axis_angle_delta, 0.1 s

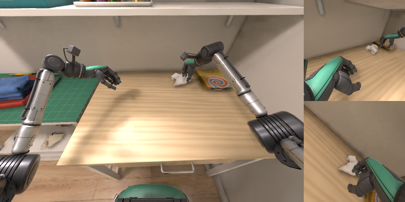R 693 -207 108, 1 0 -100, 99 14 1, 37, tips 14 21 124, 21 73 125, 4 73 126, -13 74 121, -28 76 109. L 564 174 154, -13 -63 -77, -98 21 -1, 32, tips 15 -23 125, 21 -70 126, 4 -70 125, -13 -71 122, -27 -73 110. Base. Head 0 36. Camera 169 0 457, 68 0 -73, 0 -100 0

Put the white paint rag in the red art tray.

right position: 0.2 0.3 -0.2; rotation: -0.14 0.01 0.99 1.8; gripper: 3.7; thumb: 0.0 0.0 0.0; index: 0.0 0.0 0.0; middle: 0.0 -0.1 0.0; ring: 0.0 0.0 0.0; little: 0.0 0.0 0.0
left gripper: 3.2; thumb: 0.0 0.0 0.0; index: 0.0 0.0 0.0; middle: 0.0 -0.1 0.0; ring: 0.0 -0.1 0.0; little: 0.0 -0.1 0.0
base: 0.0 0.0 0.0
